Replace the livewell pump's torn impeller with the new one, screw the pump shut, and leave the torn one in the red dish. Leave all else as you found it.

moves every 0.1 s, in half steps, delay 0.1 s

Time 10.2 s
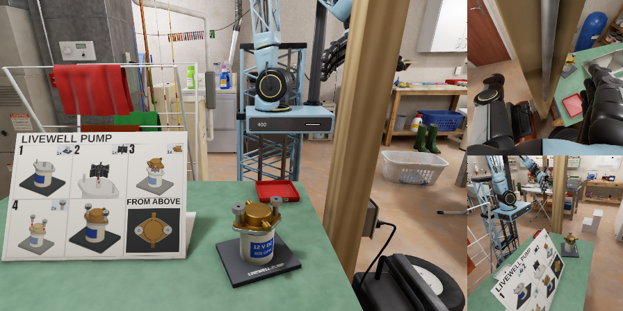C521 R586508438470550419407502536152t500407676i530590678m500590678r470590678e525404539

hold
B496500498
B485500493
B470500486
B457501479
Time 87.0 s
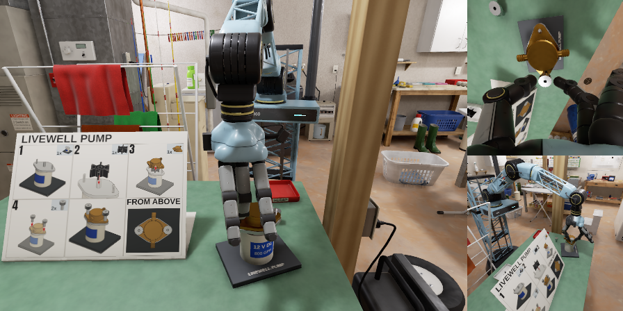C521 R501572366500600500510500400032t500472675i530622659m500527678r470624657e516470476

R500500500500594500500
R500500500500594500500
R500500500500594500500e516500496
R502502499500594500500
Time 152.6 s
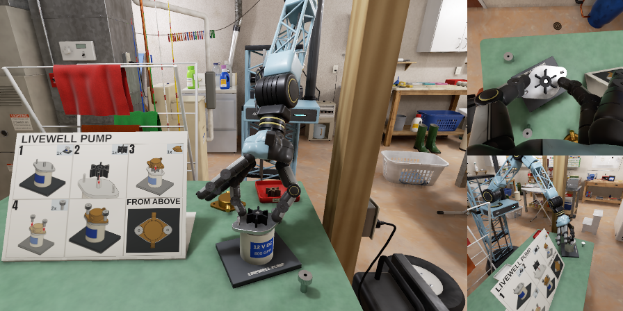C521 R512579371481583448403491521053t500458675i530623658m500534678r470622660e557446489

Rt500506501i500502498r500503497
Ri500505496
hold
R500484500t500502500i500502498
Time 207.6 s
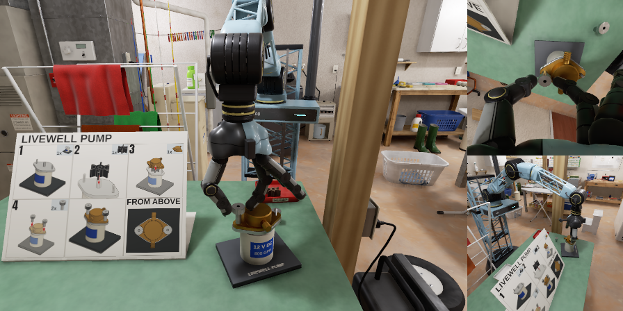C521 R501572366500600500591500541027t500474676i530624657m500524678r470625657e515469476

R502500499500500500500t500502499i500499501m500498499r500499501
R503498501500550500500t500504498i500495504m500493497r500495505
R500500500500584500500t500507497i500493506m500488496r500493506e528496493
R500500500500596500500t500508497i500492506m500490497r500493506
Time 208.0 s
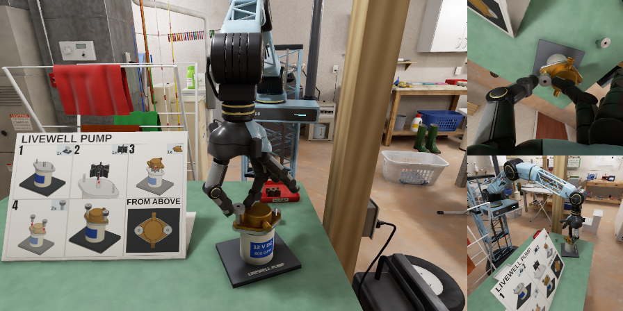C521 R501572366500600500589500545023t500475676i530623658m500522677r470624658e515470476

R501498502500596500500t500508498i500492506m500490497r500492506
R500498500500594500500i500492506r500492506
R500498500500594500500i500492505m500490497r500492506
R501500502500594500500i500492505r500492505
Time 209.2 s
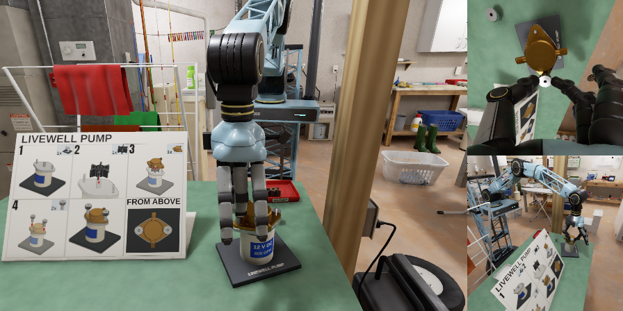C521 R501572366500600500492500400021t500477675i530596676m500521677r470600674e531470473

R502498499500594500500
R502500499500592500500
R502500499500594500500
R502498499500594500500
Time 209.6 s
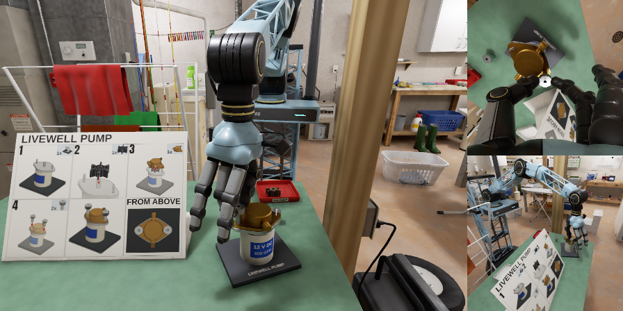C521 R501572366500600500432500426021t500477675i530596676m500521677r470599675e536471472

R502500499500594500500
R502500499499594498500
R502500499499594498500
R502500499500580500500t500504499i500499500m500494498r500499500
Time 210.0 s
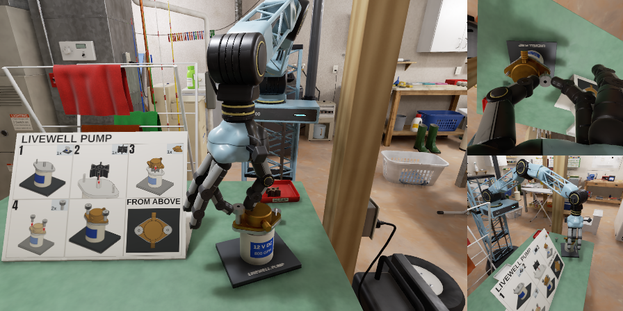C521 R501572366500600500401500485021t500477675i530596676m500521677r470599675e540472471

R502500499500550500500t500501500i500499500m500499500r500499500
R502498499500522500500t500499500i500501500m500499500r500501500
Ri500501500m500500499r500501500
Rt500498500m500500499
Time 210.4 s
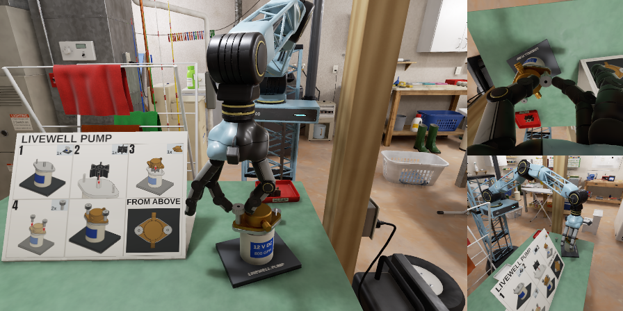C521 R501572366500600500401500517023t500477675i530595676m500523678r470599675e542473470

Rt500498500
Rt500497500m500501500
R498500501500482500500m500501500
R498500501500448500500m500501500e494498501
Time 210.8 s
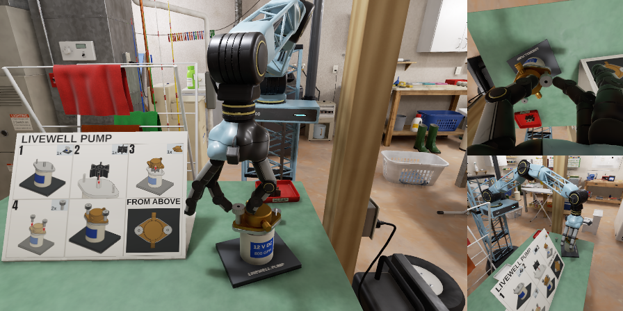C521 R501572366500600500401500513028t500474675i530596676m500525677r470599675e542473470

R498500501500418500500
R500500500500406500500t500499500i500511494r500509494
R500498500500406500500t500498500i500517490m500501500r500517489
R501498502500406500500i500516490r500519487
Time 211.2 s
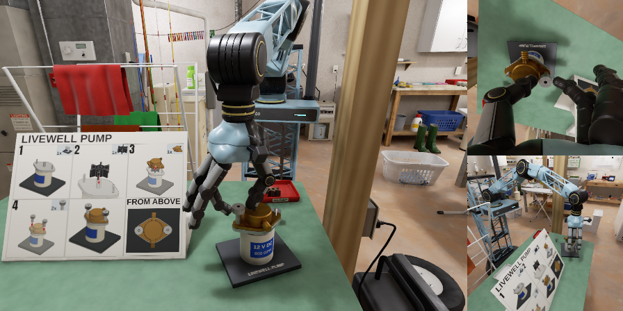C521 R501572365500600500408500460029t500473675i530601673m500525677r470603672e539472471

R499500503500406500500i500515490r500515489
R498502501500406500500i500511492r500510492
R498500501500406500500i500509493r500506495
R500498500498406501500i500506495
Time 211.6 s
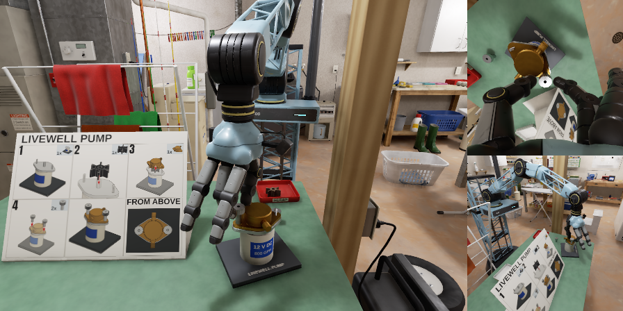C521 R501572366500600500453500412031t500472675i530619661m500526677r470622659e534471472

R500498500498408501500
R500498500500408500500r500501499
R500500500500406500500i500501499
R500500500500406500500
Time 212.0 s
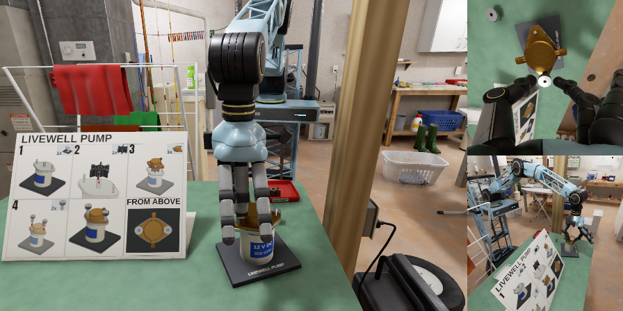C521 R501572366500600500518500402031t500471675i530624657m500526677r470624657e530469473

R501500502500406500500
R500500500500406500500
R500500500500406500500e483502503
R498500501500408500500
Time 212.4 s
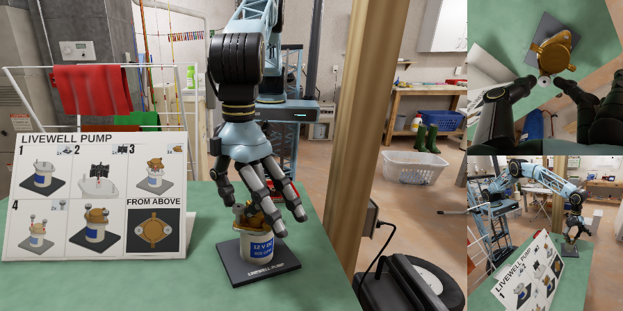C521 R501572366500600500581500441031t500471675i530624657m500526677r470624657e523469475

R500500500500408500500
R498500501500406500500
R498500501500406500500
R500500500500406500500t500502500m500498500
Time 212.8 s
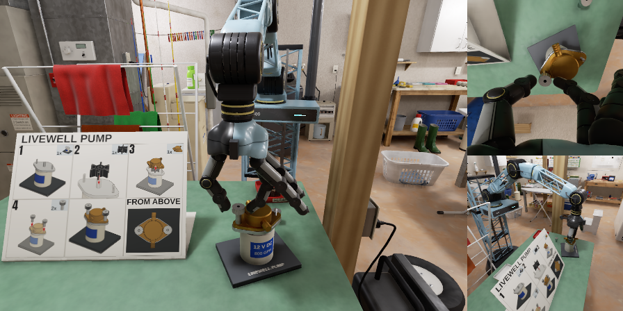C521 R501572366500600500600500496031t500471675i530625657m500526677r470624657e520469475

R500500500498406501500t500504500m500496500
R500500500498418501500m500496501
R500498500500448500500t500504501m500496501
R502500499500490500500t500501500m500499500
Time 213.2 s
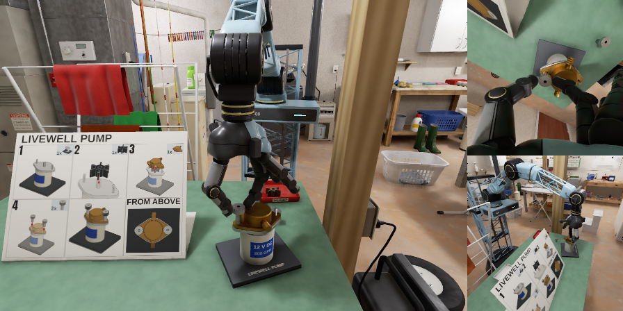C521 R501572366500600500582500557025t500475676i530625657m500523678r470624657e515470476

R500500500500540500500t500505498i500497503m500492497r500497503
R501500502500576500500t500510496i500493506m500484493r500493506
R500498500500592500500t500513495i500493506m500479492r500493506
R500498500500594500500i500492506r500492506
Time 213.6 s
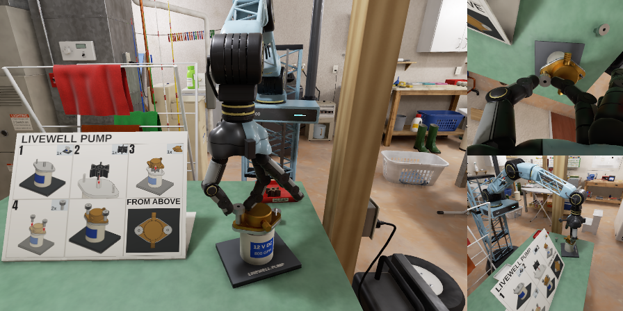C521 R501572366500600500598500518020t500477675i530619662m500520677r470619662e518469476

R500498500500594500500t500513496i500492506r500492506
R500498500500592500500i500492506r500492506
R500498500500592500500i500492505r500492505
R500498500499592498500i500492505r500492505
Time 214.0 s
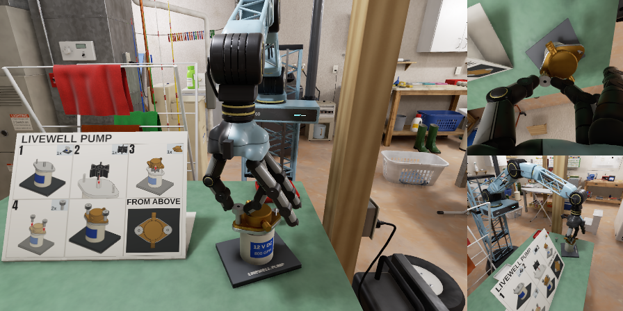C521 R501572366500600500588500453020t500477675i530610669m500520677r470610669e522469475

R500498500499592498500i500492505r500492505
R500498500500592500500i500492505r500492505
R502498499502592499500
R502498499500592500500e530504492
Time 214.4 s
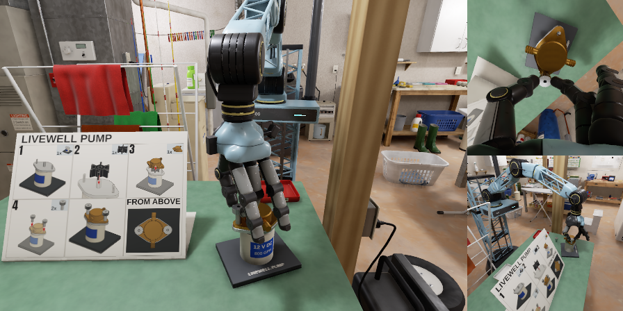C521 R501572366500600500548500412020t500477675i530601674m500520677r470601674e526469474

R500500500500592500500
R500498500500592500500
R500498500499592498500
R500498500500590500500
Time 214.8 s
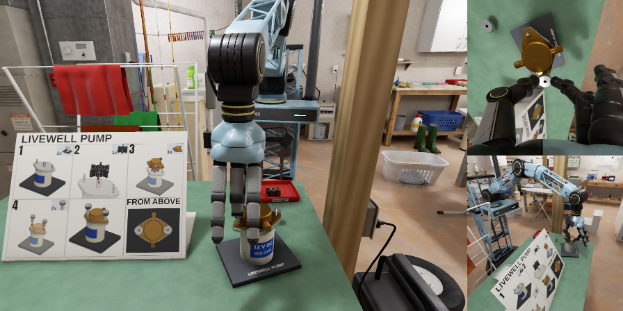C521 R501572366500600500476500403020t500477675i530599675m500520677r470599675e532470473

R503498501500582500500
R500500500500570500500
R500498500500558500500
R502500499500548500500
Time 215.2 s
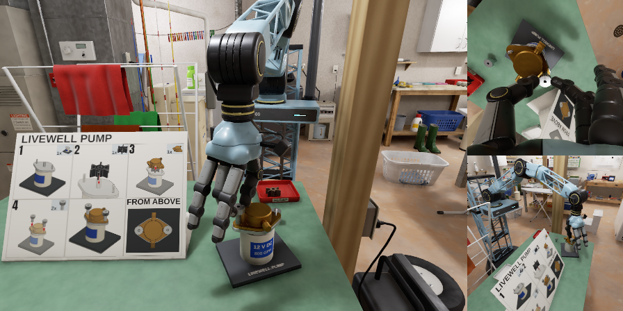C521 R501572365500600500432500427020t500477675i530599675m500521678r470599675e536471472

R499500503500540500500
R497500504500528500500
R497500504500514500500
hold
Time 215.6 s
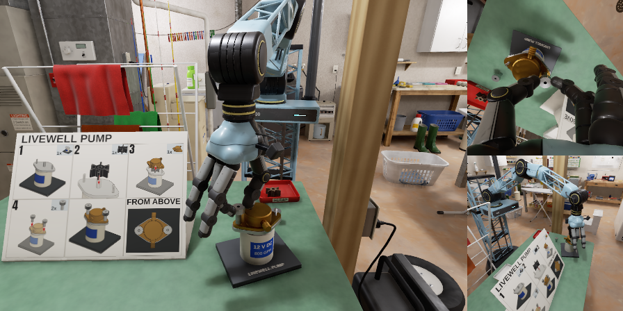C521 R501572365500600500418500443019t500478675i530599675m500521678r470599675e537471471

hold
Rt500507497m500487495
Rt500501500m500498500
Rt500499500m500501500
hold
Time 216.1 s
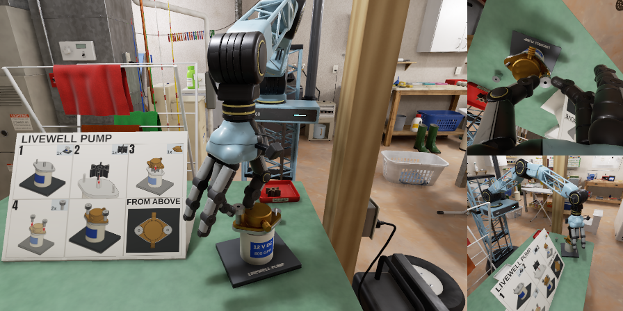C521 R501572365500600500418500443022t500477675i530599675m500523678r470599675e537471472

Rt500499500
Rm500500499
Rt500496500m500504500
Rt500491500i500511493m500508500r500512493
Rt500491500i500518488m500507500r500518488
Rt500495500i500519487m500504500r500517488
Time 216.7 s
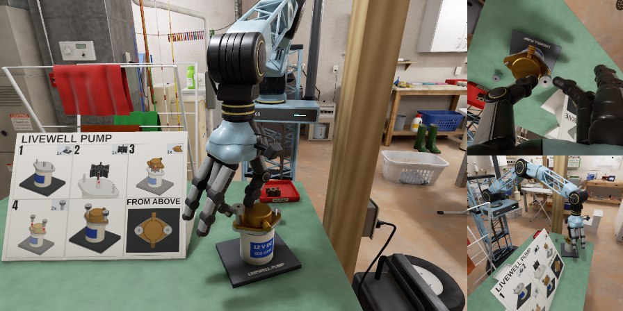C521 R501572366500600500418500443034t500471676i530605672m500528678r470605672e537471472

Ri500514489m500501500r500514489
Ri500509493r500509492
R500492500r500506495
R500472500i500503498
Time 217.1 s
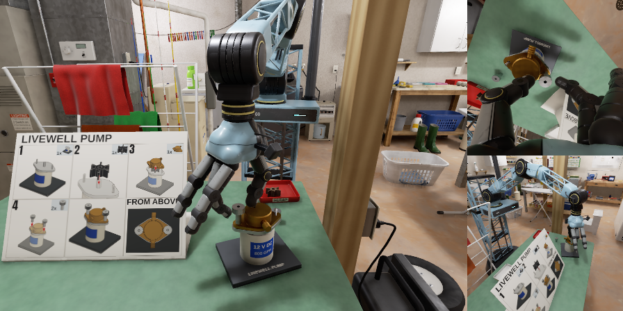C521 R501572366500600500418500443039t500468676i530622659m500530678r470621660e537471472

R504456507500492500500t500499500
R513450520500472500500r500501499
R528460542500452500500i500501499e520438535
R546476566500436500500
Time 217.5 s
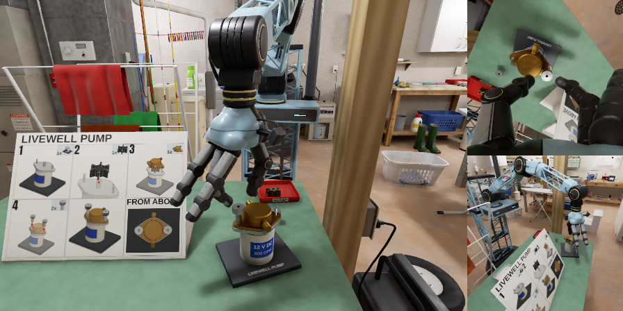C521 R502565367500600500423500436040t500467676i530623658m500530678r470624657e537466474

R561492585501428502500i500502498
R565498592501426502500
R564502590501426502500
R561504585503426501500
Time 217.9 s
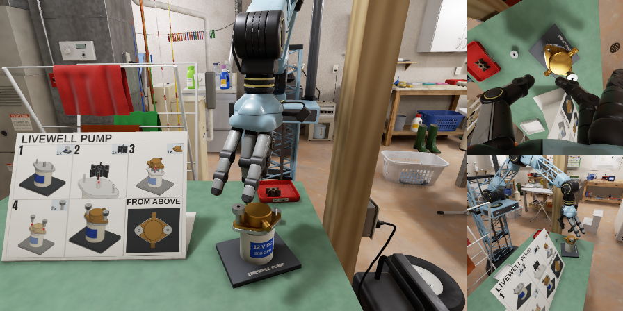C521 R515562385500600499468499405040t500467676i530623659m500530678r470625657e544444490

R555514577503426501500
R545532564502426499500
R534554548502426499500
R520576528502426499500
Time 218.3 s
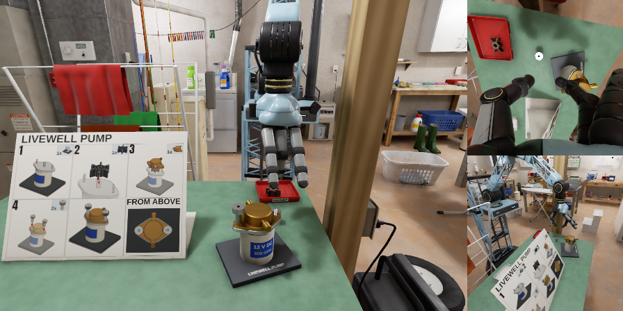C521 R524565399500600499515499401040t500467676i530623659m500530678r470625657e543437497

R510592513503428501500
R502600503500432500500
R500592500500444500500
R498570501500464500500
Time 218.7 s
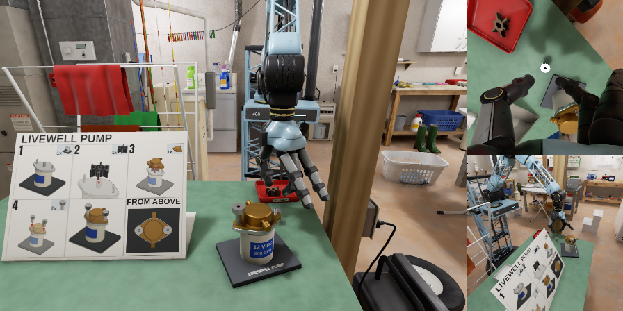C521 R527583402500600500562500421040t500467676i530623659m500530678r470625657e538441493

R500544500500484500500
R501520502
R500504500497500499500
hold
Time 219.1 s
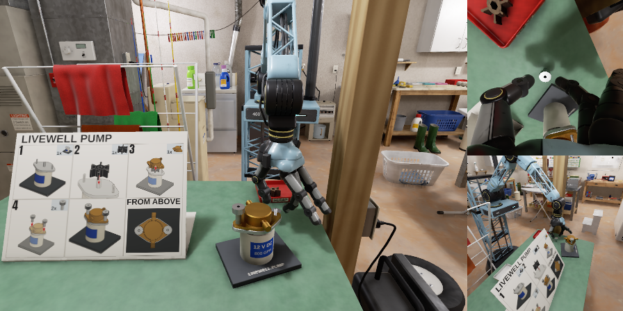C521 R528593403500600501574501433040t500467676i530623659m500530678r470625657e535446489

R498498501500500500500
R498500501
hold
R500504500t500502500i500502498m500497500
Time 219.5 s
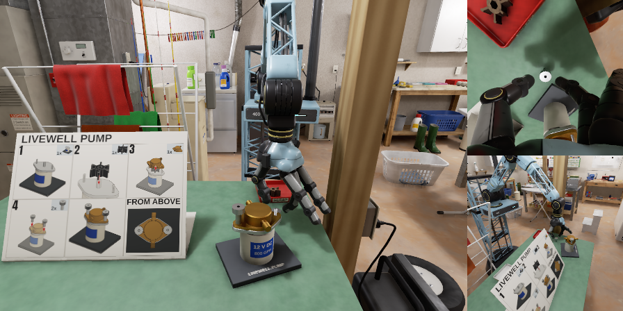C521 R527593403500600500574500433040t500467676i530623659m500530678r470625657e535446489

R500516500t500501500m500498500
R500528500t500504499i500500499m500494498r500497503
R500532500t500502500i500502498m500498500r500500501
R500524500t500501500
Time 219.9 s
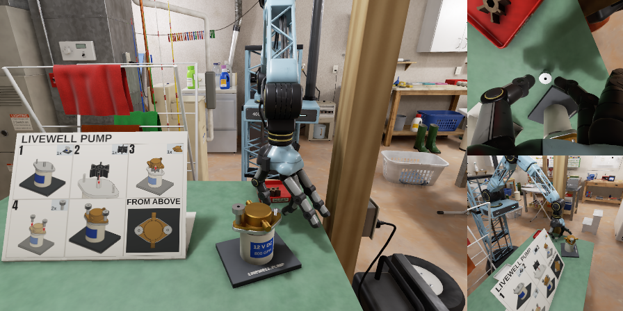C521 R527596403500600500574500433036t500468675i530621660m500528678r470624657e535448487

R500512500t500503499i500503497m500495499r500498502
Rt500501500i500505496m500500501r500500499
Rt500501500i500504496m500497500r500501499
Rt500499501m500501501
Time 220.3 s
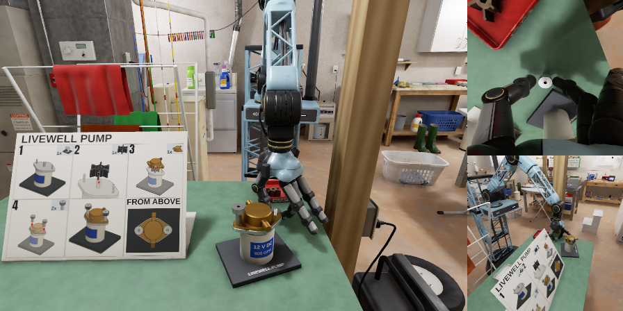C521 R527600403500600500574500433030t500471675i530620661m500524677r470622659e535450486

Rt500502501m500497500
Rt500504500m500496500r500503497
hold
Rt500505500i500505495
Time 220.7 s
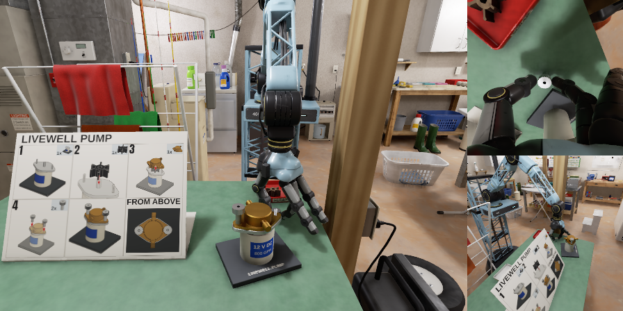C521 R527599403500600500574500433025t500473676i530619662m500522678r470622660e535450486

Rm500500501
Rt500501500i500505496m500495499r500503497
Rt500503498i500502498m500489496r500500499
Rt500506498i500497502m500484494r500496503
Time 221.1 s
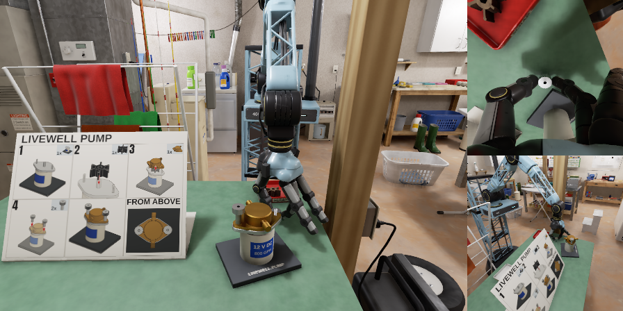C521 R527599403500600500574500433024t500475676i530620661m500522679r470621661e535450486

Rt500507497i500493506m500487495r500493505
R498498501t500509498i500494505r500494504
R498492501i500496503m500488496r500497502
R500482500i500496503
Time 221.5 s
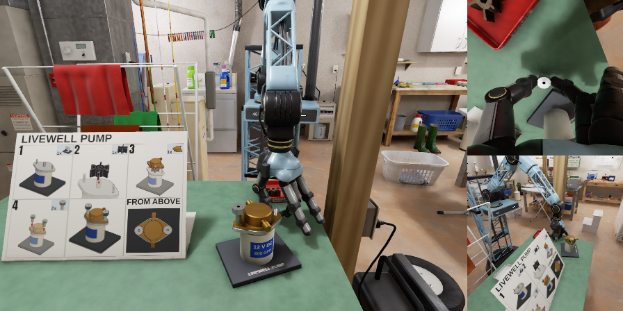C521 R527599403500600500574500433022t500475676i530612667m500519678r470607671e534450486

R500470500t500508497i500497502r500502499
R500462500
R500458500
R500462500e511480515
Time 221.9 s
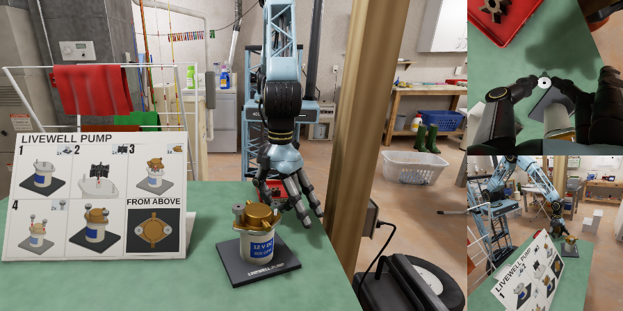C521 R527592403500600500574500433021t500475675i530608670m500520678r470608670e535446489

R500478500i500499501m500487495
hold
hold
hold
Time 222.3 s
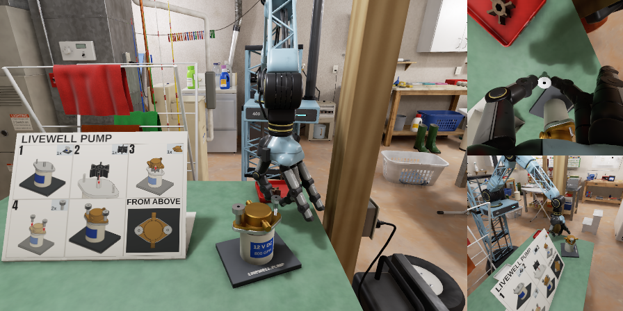C521 R527590403500600500574500433021t500475675i530607671m500520678r470608670e536444490

R500482500500486500500
R500464500500468500500
R500440500500450500500
R498430501500438500500
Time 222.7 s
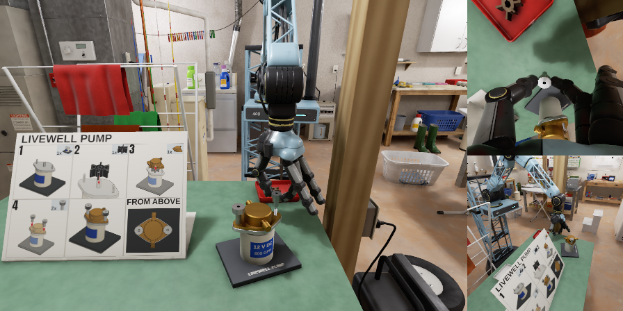C521 R527585403500600500583500445021t500475675i530606672m500520678r470608670e535443492

R499428494500430500500
R495436487500428500500
R494446473500428500500
R493454463500428500500
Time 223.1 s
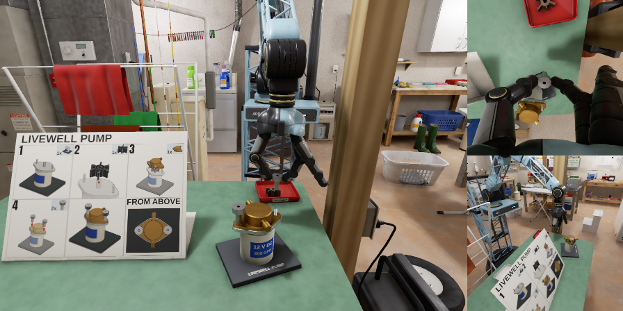C521 R527570400500600500600500498021t500475675i530606672m500520678r470608670e527438498

R491468452500428500500
R488478442500428500500
R485490433500430500500
R484496426500430500500
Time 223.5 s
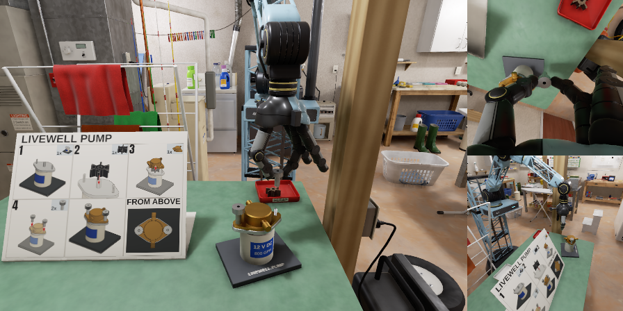C521 R525564388500600500588500548021t500475675i530606672m500520678r470608670e521445493

R485500424500432500500
R486502430498436501500
R491512452498456501500
R495520475498476501500
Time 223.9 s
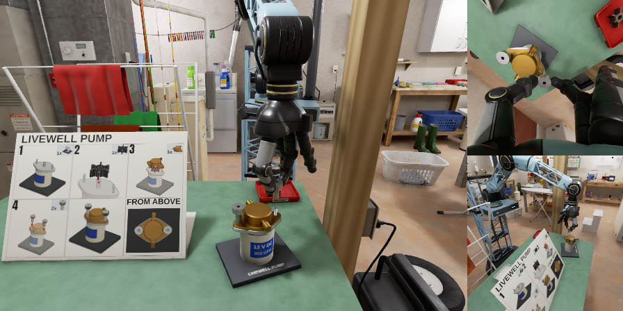C521 R522565375500600501560499580021t500475675i530606672m500520678r470608670e516457484

R500516491
hold
hold
hold
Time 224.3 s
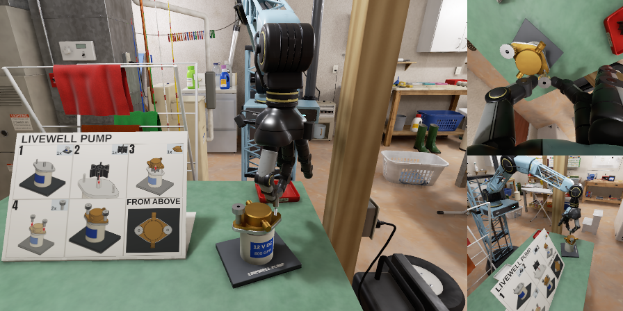C521 R522568373500600500557500582021t500475675i530606672m500520678r470608670e516459482

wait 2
R500500500
R499502498
R499506498
R500510500
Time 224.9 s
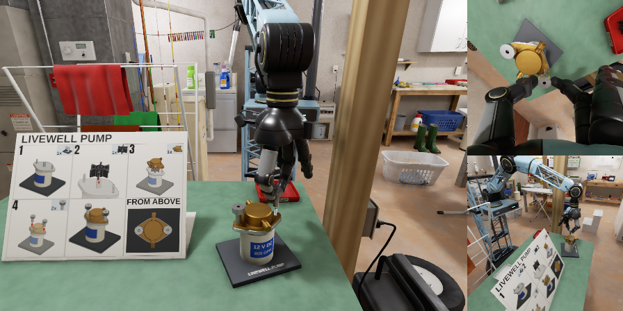C521 R522568373500600500557500582021t500475675i530606672m500520678r470608670e516459482

R500510500
R500510500
R500510500
R501510502
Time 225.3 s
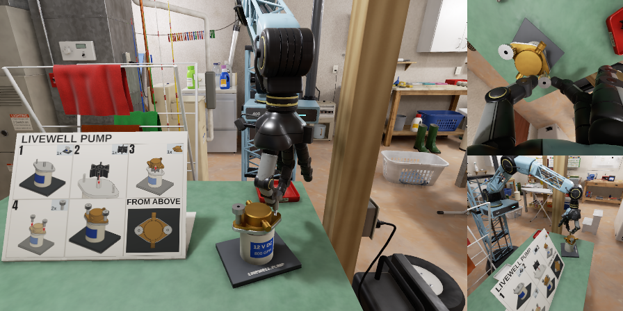C521 R522570373500600500557500582021t500475675i530606672m500520678r470608670e516460482

R500510500
R500510500
hold
hold
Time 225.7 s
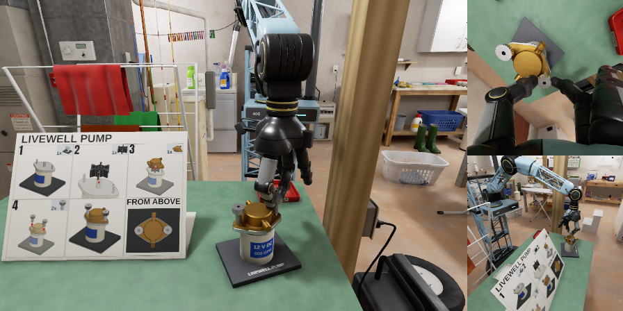C521 R522572373500600500557500582021t500475675i530606672m500520678r470608670e516461481

hold
hold
R500500500500536500500
R500500500500572500500
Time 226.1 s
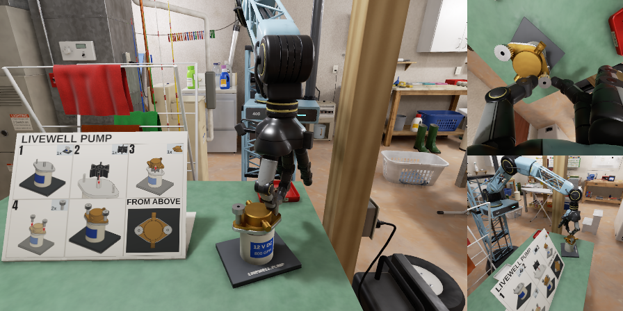C521 R522572373500600500564500577021t500475675i530606672m500520678r470608670e517461481

R500500500500592500500
R499500498500594500500
R499500498500592500500
R499500498500592500500
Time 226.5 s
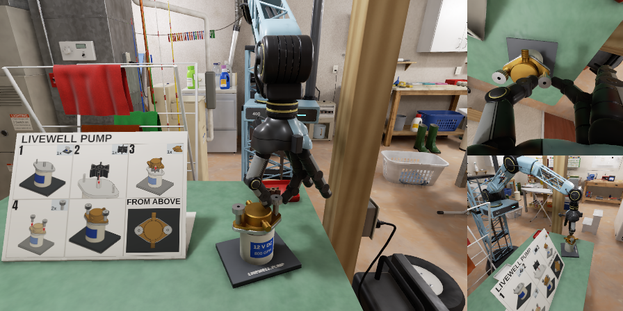C521 R522572373500600500598500522021t500475675i530606672m500520678r470608670e523459480

R499498498500592500500
R500498500500594500500
R500500500500594500500e537494497
R500500500500592500500
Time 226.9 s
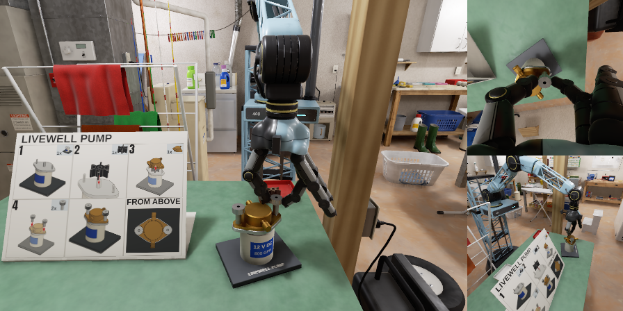C521 R522572373500600500590500457021t500475675i530606672m500520678r470608670e529458480

R500500500500592500500
R500500500500592500500
R500498500500592500500
R500498500500592500500
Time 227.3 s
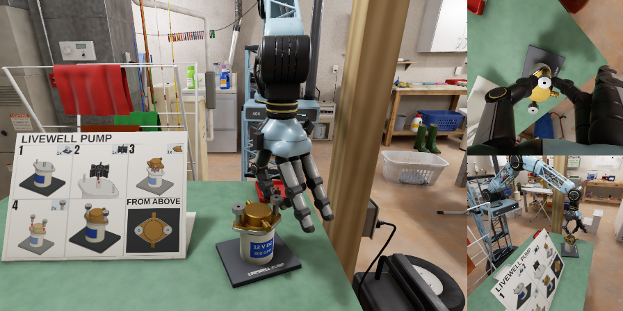C521 R522572373500600500552500414021t500475675i530606672m500520678r470608670e534458479

R500500500500592500500
R501500502500592500500
R501498502500592500500
R503500501500588500500t500505499m500489496
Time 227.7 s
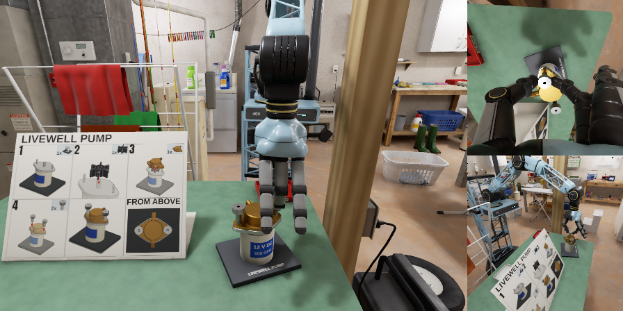C521 R521572373500600500480500402022t500475675i530606672m500520678r470608670e542459478

R503500501500562500500t500502500i500501500m500496499
R503498501500532500500t500499500m500501500
R500498500500510500500
R500500500t500499500i500500501
